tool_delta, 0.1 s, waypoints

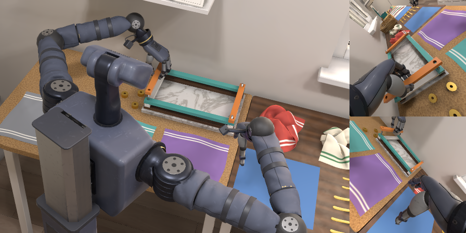R 309 1213 1144, 0 100 0, -4 0 100, 96, tips 15 -12 123, 21 106 124, 4 106 125, -13 107 122, -28 104 102. L 31 1253 1551, 0 100 0, -94 0 33, 16, tips 16 -31 124, 21 -62 126, 5 -61 125, -13 -60 121, -27 -58 109. Base. Camera 2144, 5 69 72, 100 -8 0

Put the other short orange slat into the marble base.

R500499500500500502500 L500500504500500500485t499471488i499518493m499508497r501505498l500500500 B501500500
